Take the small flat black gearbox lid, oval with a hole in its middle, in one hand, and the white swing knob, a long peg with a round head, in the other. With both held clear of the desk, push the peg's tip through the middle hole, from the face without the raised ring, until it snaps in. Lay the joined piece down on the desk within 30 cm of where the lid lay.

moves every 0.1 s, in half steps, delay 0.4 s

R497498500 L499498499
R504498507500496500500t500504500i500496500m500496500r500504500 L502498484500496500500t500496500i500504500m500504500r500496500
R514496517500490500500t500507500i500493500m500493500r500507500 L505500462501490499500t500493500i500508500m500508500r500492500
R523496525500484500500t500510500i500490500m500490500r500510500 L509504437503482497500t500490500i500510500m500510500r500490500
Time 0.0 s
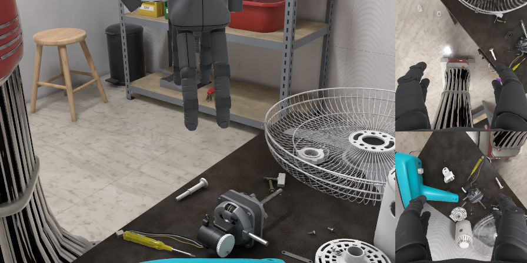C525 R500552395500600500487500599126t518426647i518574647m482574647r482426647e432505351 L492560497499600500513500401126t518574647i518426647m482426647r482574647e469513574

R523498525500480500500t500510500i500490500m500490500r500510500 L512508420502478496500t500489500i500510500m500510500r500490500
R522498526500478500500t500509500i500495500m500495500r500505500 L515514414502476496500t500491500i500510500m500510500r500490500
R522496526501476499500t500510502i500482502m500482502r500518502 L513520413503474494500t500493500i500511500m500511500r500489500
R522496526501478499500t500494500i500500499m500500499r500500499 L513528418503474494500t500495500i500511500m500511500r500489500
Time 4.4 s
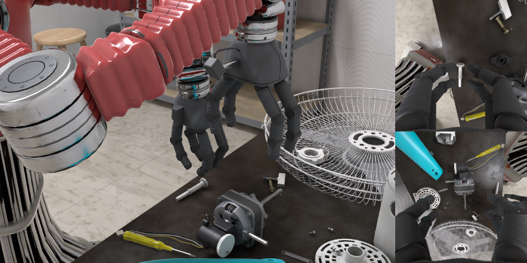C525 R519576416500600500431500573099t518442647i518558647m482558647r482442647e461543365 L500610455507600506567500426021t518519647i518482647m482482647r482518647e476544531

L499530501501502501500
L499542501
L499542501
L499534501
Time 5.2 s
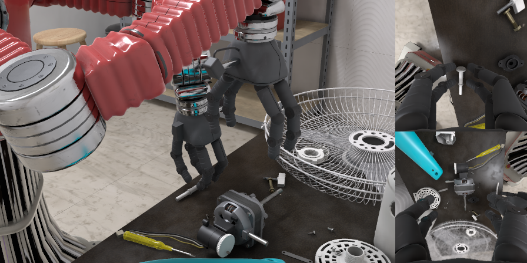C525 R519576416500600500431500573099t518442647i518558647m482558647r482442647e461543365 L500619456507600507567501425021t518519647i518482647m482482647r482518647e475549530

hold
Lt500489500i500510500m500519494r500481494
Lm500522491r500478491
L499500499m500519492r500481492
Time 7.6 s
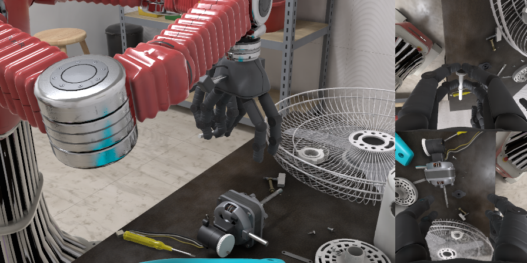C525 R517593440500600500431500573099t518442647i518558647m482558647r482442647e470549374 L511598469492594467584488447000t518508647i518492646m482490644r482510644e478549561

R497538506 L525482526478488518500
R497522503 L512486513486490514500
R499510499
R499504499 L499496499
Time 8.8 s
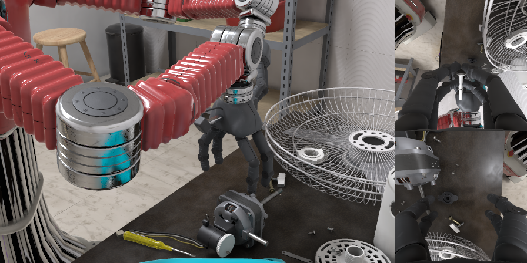C525 R516611446501600500431501573099t518442647i518558647m482558647r482442647e471557377 L520591479482578440593495464000t518508647i518492646m482490644r482510644e475557573

R499526501 L497496500
R500516500
R500506500
hold
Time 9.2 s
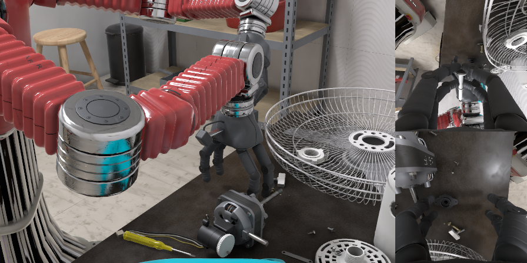C525 R516619446500600500431500573099t518442647i518558647m482558647r482442647e470560378 L520591479482578440593495464000t518508647i518492646m482490644r482510644e475557573

hold
Rt500503500i500499500m500499500r500501500
Rt500507500i500495500m500495500r500505500
Rt500510500i500492500m500492500r500508500
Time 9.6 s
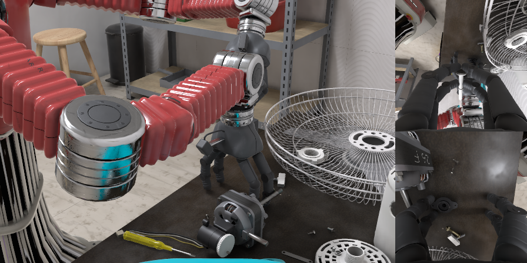C525 R517621446501600500431501573099t518442647i518558647m482558647r482442647e470561378 L520591479482578440593495464000t518508647i518492646m482490644r482510644e475557573

Rt500510500i500489500m500489500r500511500
Rt500507500i500489500m500489500r500511500
Rt500505500i500488500m500488500r500512500
Rt500504500i500488500m500488500r500512500
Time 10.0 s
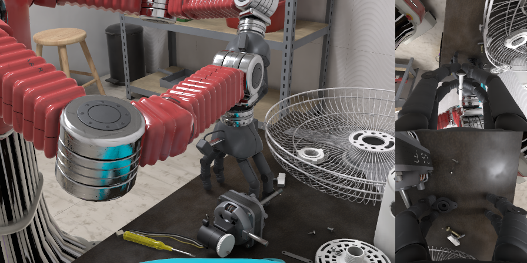C525 R517621446501600500431501573093t518446647i518555647m482555647r482445647e470561378 L520591479482578440593495464000t518508647i518492646m482490644r482510644e475557573

Rt500505500i500488500m500488500r500512500
Rt500506500i500488500m500488500r500512500
Rt500508500i500488500m500488500r500512500
Rt500509500i500488500m500488500r500512500
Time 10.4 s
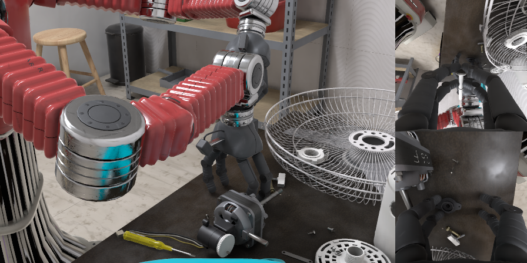C525 R516621446501600500431501573068t518456647i518540647m482540647r482459647e470561378 L520591479482578440593495464000t518508647i518492646m482490644r482510644e475557573

Rt500511500i500488500m500488500r500512500
Rt500511500i500489500m500489500r500511500
Rt500511500i500494500m500494500r500506500
Rt500511500i500496500m500496500r500504500
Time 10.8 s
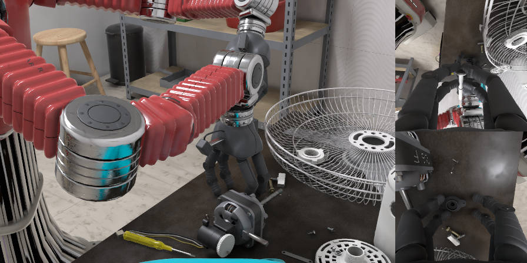C525 R517621446501600500431501573049t518463647i518529647m482529647r482471647e470561378 L520591479482578440593495464000t518508647i518492646m482490644r482510644e475557573

Rt500502500i500496499m500496499r500504499
Rt500504498i500491497m500491497r500509497
Rt500504498i500487496m500488496r500512496
Rt500503499i500493498m500494498r500507498
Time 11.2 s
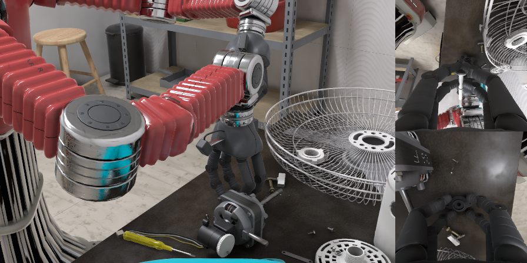C525 R517621446501600500431501573023t518478647i518517647m482517647r482483647e470561378 L520591479482578440593495464000t518508647i518492646m482490644r482510644e475557573

Ri500494498m500497499
R497502500t500502499r500504498
R497508500t500504499i500494498m500498499r500506498e501498499
R499512499i500493497m500497499r500507497
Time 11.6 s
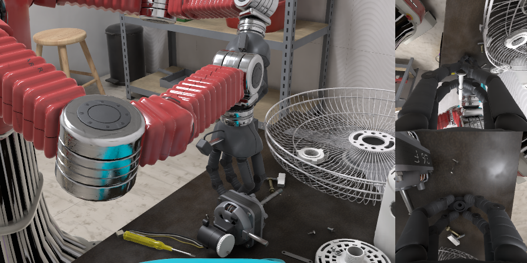C525 R517621446501600500431501573015t518481645i518512645m482508644r482488645e470561378 L520591479482578440593494464000t518508647i518492646m482490644r482510644e475557573

R499512499t500505499i500492497m500496498r500509497
Rt500506498i500490496m500494497r500510496
Ri500490497
hold
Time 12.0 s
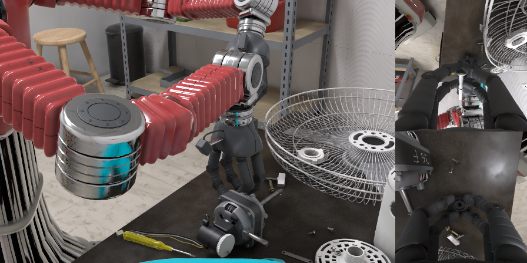C525 R517621446501600500431501573014t518482645i518512645m482508644r482488645e471560378 L520591479482578440593494464000t518508647i518492646m482490644r482510644e475557573

Ri500488497m500492498r500512497
hold
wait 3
R499510499
R499506499
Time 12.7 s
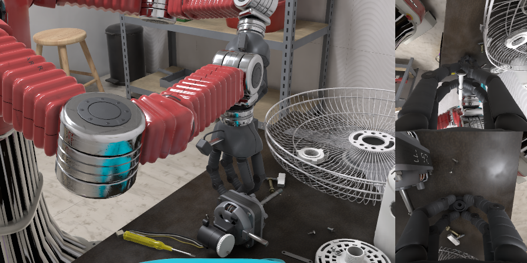C525 R517621446501600500431501573012t519484644i518512645m482507644r482489646e471560378 L520591479482578440593494464000t518508647i518492646m482490644r482510644e475557573

R499500499
R499492499
R499478499
R499464499t500503500i500489496m500495498r500510496
R499464499t500502500i500491497m500497499r500508497
R499472501
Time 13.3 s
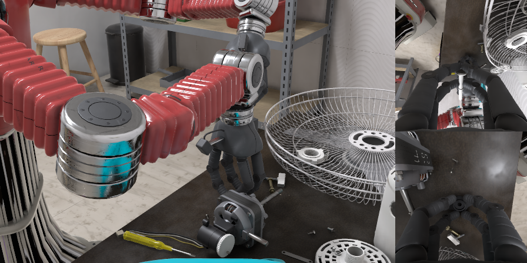C525 R517621446501600500431501573011t519484645i518511646m482507645r482489646e471560378 L520591479482578440593495464000t518508647i518492646m482490644r482510644e475557573

R499482501m500497498
hold
hold
hold
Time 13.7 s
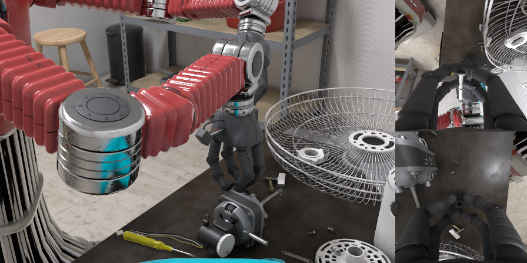C525 R516616446501600500431501573011t519484645i518511646m482506645r482489646e471558377 L520591479482578440593494464000t518508647i518492646m482490644r482510644e475557573

R499472499 L499498501499500501500
R497446500503500500500 L497498500497498503500
R497430503509496497500 L497496500496496504500
R494428503514494495500 L499496499494496506500
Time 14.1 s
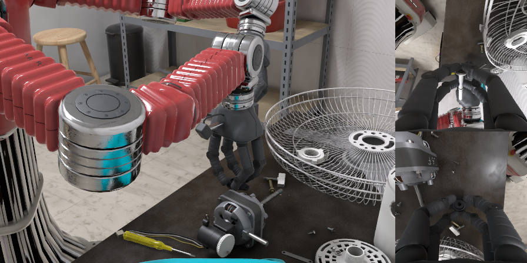C525 R516614446501600500431501573011t519484645i518511646m482506644r482489646e471558378 L520591479482578440593495464000t518508647i518492646m482490644r482510644e475557573

R494426503521490491500 L500498500494498506500
R493426504526488489500 L499498501494498506500
R491424505530486488500 L499498501494496506500
R490426510529488487500 L499498501494496506500
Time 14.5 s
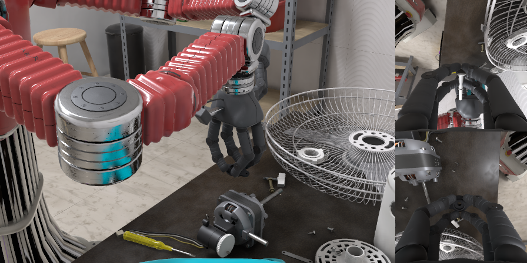C525 R516603446502600504430498571011t519484645i518511646m482506644r482489646e470553375 L520591479481576438594496466000t518508647i518492646m482490644r482510644e474558573

R490430512527488485500i500491496m500496498r500509496e468480470 L499496499496498504500
R490432518527488485500m500497498r500508496 L499496499497498503500
R491436528529488484500
R493450539529488484500m500497499 L499498501499500501500
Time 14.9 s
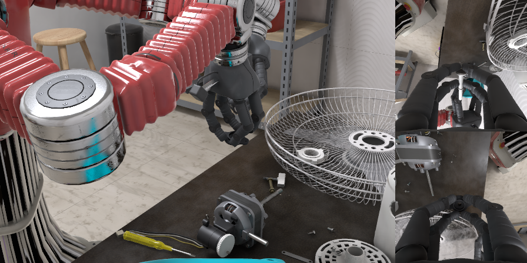C525 R515587448509597524423491564011t519484645i518511646m482506644r482489646e464549368 L520591479479572434595499468000t518508647i518492646m482490644r482510644e474560574

R498480544529488484500
R502506542527490485500
R503516533523492486500i500490496m500496498r500510496
R502512520516494488500i500492497m500497499r500509497
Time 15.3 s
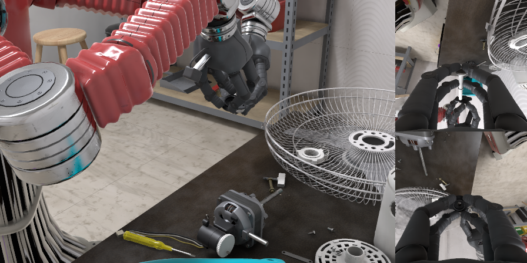C525 R513573454517588545417489554011t519484645i518511646m482506644r482489646e459547363 L520591479478570433595500469000t518508647i518492646m482490644r482510644e473561574

R500508508509496492500
R500504503504498496500
R499500501503500500500
hold
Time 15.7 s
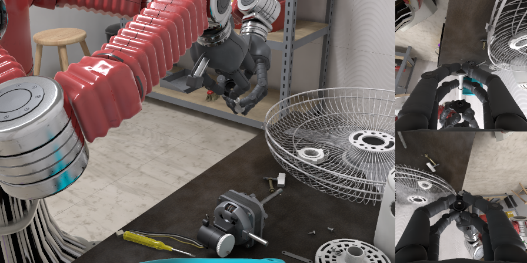C525 R514573463522576561412489546011t519484645i518511646m482506644r482488646e455551362 L520591479478570432595500469000t518508647i518492646m482490644r482510644e473561574

hold
R499496499 L496496498501498501500
L492494497503496503500
L493492496
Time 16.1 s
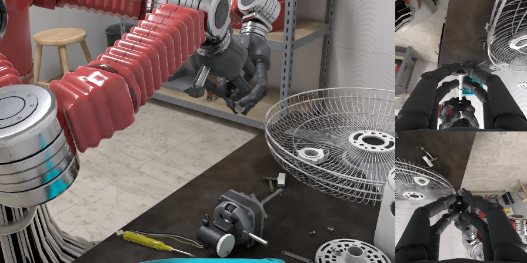C525 R514574464523573564411489545011t519484645i518511646m482506644r482489646e454551361 L520591479478570432595500469000t518508647i518492646m482490644r482510644e473561574

L496492496
L499492496
L497494497
L497494497
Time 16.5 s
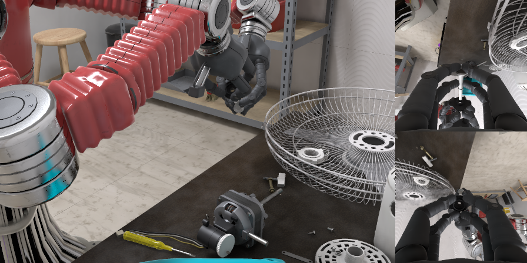C525 R514574463523573564411489545011t519484645i518511646m482506644r482489646e454551361 L519590479478571433596502471000t518508647i518492646m482490644r482510644e473560574

hold
L497494497
L497492497
L497492494
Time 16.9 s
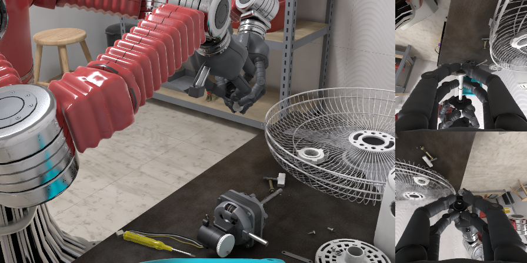C525 R514574463523573564411489545011t519484645i518511646m482506644r482489646e454551361 L519589478478571433596502471000t518508647i518492646m482490644r482510644e474560574

L497492494
hold
hold
hold
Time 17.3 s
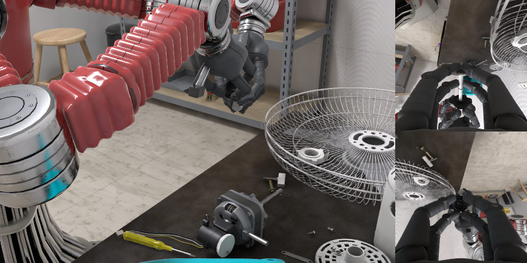C525 R514574463523573564411489545011t519484645i518511646m482506644r482489646e454551361 L519589477478571433596502471000t518508647i518492646m482490644r482510644e474559573

L496490493
L495482486
L493476481
L493478481
L493482484
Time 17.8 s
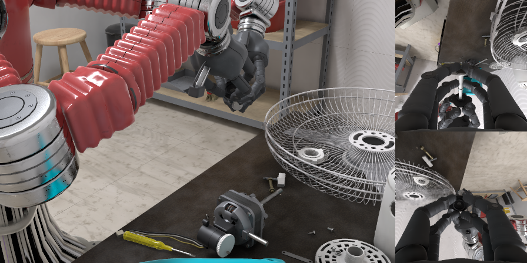C525 R514574463523573564411489545011t519484645i518511646m482506644r482489646e454551361 L519588477478571433596502471000t518508647i518492646m482490644r482510644e474559573

L495486489
L496486490
Ri500490496m500496498r500510496 L495484489
Rt499504498i500489495m500495497r500511495 L493484487
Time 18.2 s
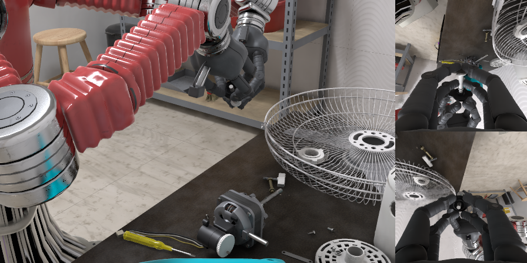C525 R514574463523573564411489545011t519484645i518511646m482506644r482489646e454551361 L518584473478571433596502471000t518508647i518492646m482490644r482510644e475557571

Ri500488495m500493497r500513495 L493484487
hold
hold
hold
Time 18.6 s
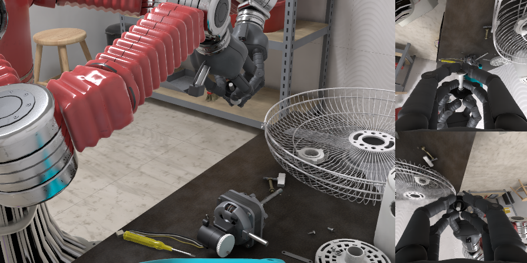C525 R514574463524573564411489545011t519484645i518511646m482506644r482489646e454551361 L518583472478571433596502471000t519508647i518492646m482490644r482510644e475556570

Rm500494497 L493486487i500501501
L493482484
L492478483t499501499i500502500
L491478481
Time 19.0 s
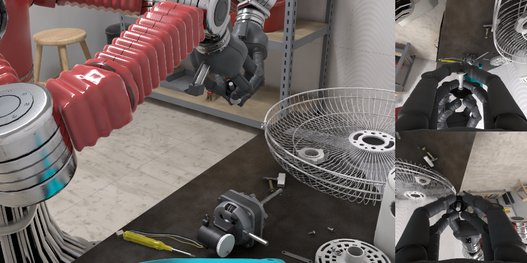C525 R514573462524573564411490545011t519483645i518511646m482505644r482488646e454551361 L517582471478571433596502471000t519508647i518492646m482490644r482510644e475556569

hold
hold
L492482486t500498501i500498499
Lt499497501
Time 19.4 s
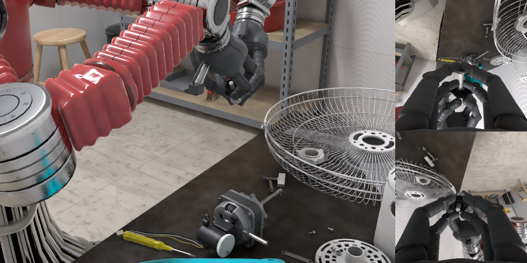C525 R514573462524573564411490545012t519483645i518511645m482505644r482488646e454551360 L517582470478572434596503471000t519509647i518492647m482490644r482510644e476555569

Lt499496501i500497499
L494490494
L496498501
L498504507t498499498i500500501
L500506508
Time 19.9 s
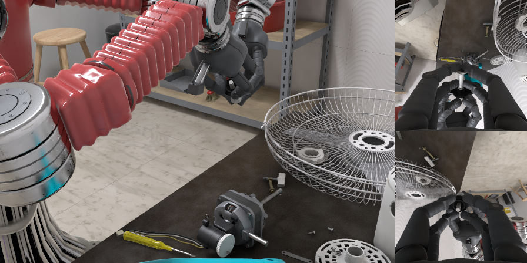C525 R514573462524573564411490545012t519483645i518511645m482505644r482488646e454550360 L517582470478572434596503472000t519508647i518492646m482490644r482510644e476555569

L500506508t500503498i500503501
L500504508t501504499i500504501
Lt502504499i500502500
L500500503t502503500
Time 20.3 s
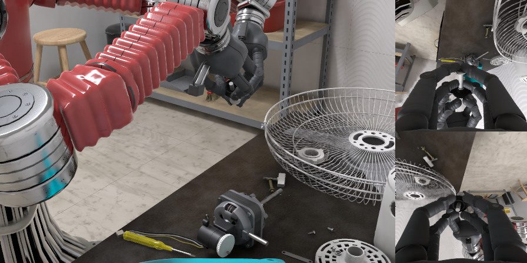C525 R514574463523573564411489545012t519483645i518511645m482505644r482488646e454551361 L517583472478571433596502471000t518507647i518490646m482490644r482510644e475557570

Lt501501501i500499499
Lt500498501i500498498
Rr500512494
Rt500497500i500498498m500504500r500502498 L500498500
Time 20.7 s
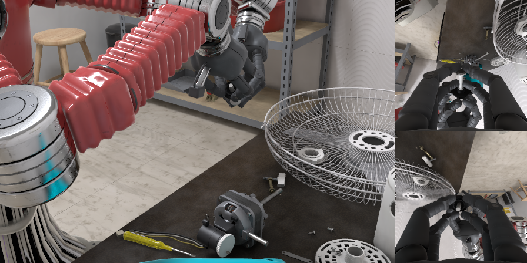C525 R514575464523573564411489545012t519483645i518511646m482505644r482489646e455551361 L518584473478570433596502471001t519510645i518493648m482490644r482510644e475557571

Rt500484502i500517501m500523503r500483501 L499496499
Rt500475502i500530501m500536503r500470501
Rt500477501i500531501m500533502r500469500
Ri500520500m500521500r500480499
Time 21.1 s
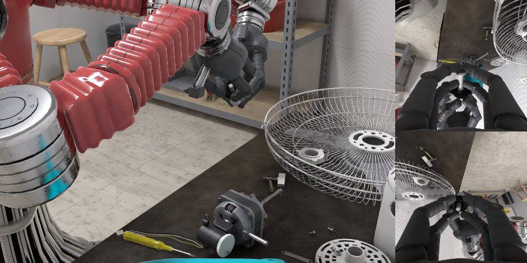C525 R514575464523573564411489545012t519483645i518511646m482505644r482489646e455551361 L518584472478571433596502471001t519509646i518492645m482490644r482510644e475557571

R497494497 L497498497
R493480481 L496514484
R491466464r500499500 L494534470
R490454446 L491542462507500499500
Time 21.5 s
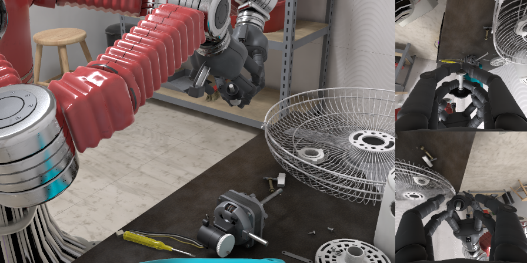C525 R514574463523573564411489545062t519459647i518538647m482537647r482462647e454551361 L518584472478571433596502471001t519509646i518491645m482490644r482510644e475557570

R492448436 L490546457517498495500
R493450429 L488546459523498492500
R496454429 L490548463529498489500
R499462435 L492550469531496489500
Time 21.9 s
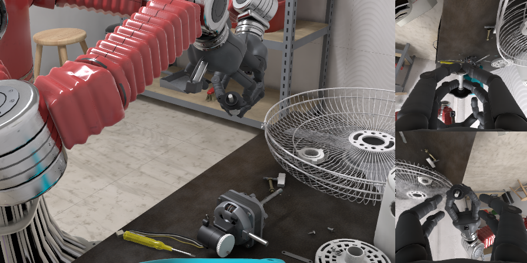C525 R513568456523573564411489545070t519457646i518543647m482543647r482457646e449548357 L517590467478572434596503471001t519509646i518491645m482490644r482510644e475559566

R498470446 L494552473531496489500
R499480465 L495556480530498491500
R501486477 L495554483530498491500
L496554487531496489500
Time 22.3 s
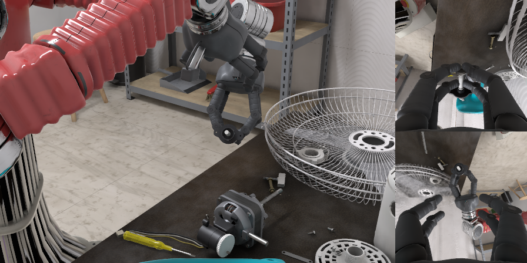C525 R512559441523573564411489545070t519457646i518543647m482543647r482457646e440542352 L515602459484585450596502473001t519509646i518491645m482490644r482510644e477556556

L496550490531496489500
L497538494526498492500
L499522496519498493500
L499510499511498495500
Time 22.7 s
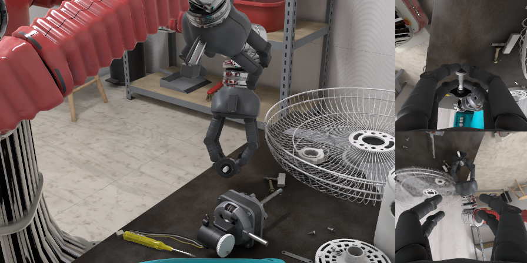C525 R513556436523573564411489545070t519457646i518543647m482543647r482457646e437541351 L514615456491595471597502475001t519509646i518491645m482490644r482510644e476555543

L499502499
L500500500501500499500
Lt498499501i500501503
Lt497499501i500503503
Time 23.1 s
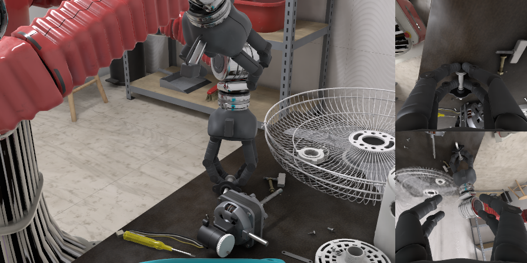C525 R513556436523573564411489545070t519457646i518543647m482543647r482457646e438541351 L514621455496599484597501477001t519509646i518491645m482490644r482510644e475554535

L497498500t497499502i500505502
Li500503502
Lt499499500i500502501
L500502500t500499499i500501500m500508497r500492497
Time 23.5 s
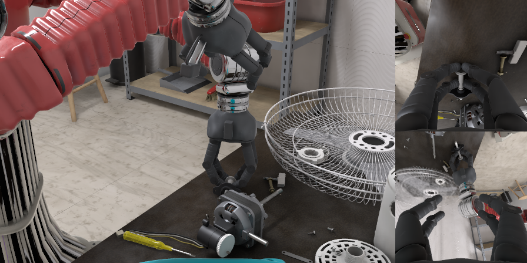C525 R512556436523573564411489545070t519457646i518543647m482543647r482457646e438541351 L514622455497599486597500477000t518508647i518492647m482490644r482510644e475554534

L500502500t500500499i500500499m500501499r500499499
Li500499499m500499500r500501500
L500500500t500501500i500498500
Lt500502500i500498500r500501500
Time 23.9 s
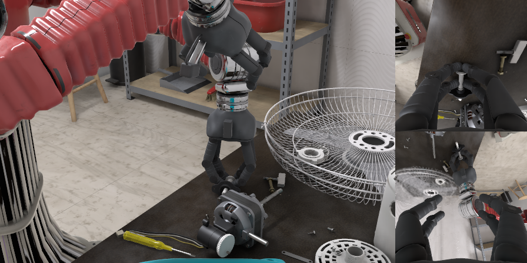C525 R512556436523573564411489545070t519457646i518543647m482543647r482457646e438541351 L514621455497599486597500477000t517509648i518494648m482490644r482510644e475553534

Li500498500m500499500r500501500
Lt500506500i500494500m500496500r500504500
Lt501512500i500487500m500490501r500509501
L499490499t501516499i500481499m500486502r500514502
